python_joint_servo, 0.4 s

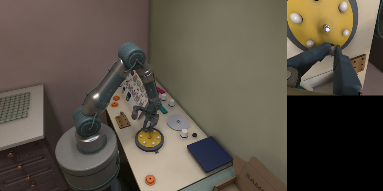R joints -19 36 127 17 29 -71, 368 155 54, -24 7 -97, -93 26 25, 15. Torso joints 213. Base. Camera 215 -713 1022, 13 78 -61, 99 -16 0
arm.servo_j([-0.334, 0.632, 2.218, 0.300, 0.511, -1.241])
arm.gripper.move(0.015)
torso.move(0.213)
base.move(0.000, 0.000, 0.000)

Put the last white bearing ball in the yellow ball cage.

arm.servo_j([-0.334, 0.663, 2.215, 0.315, 0.484, -1.258])
arm.gripper.move(0.000)
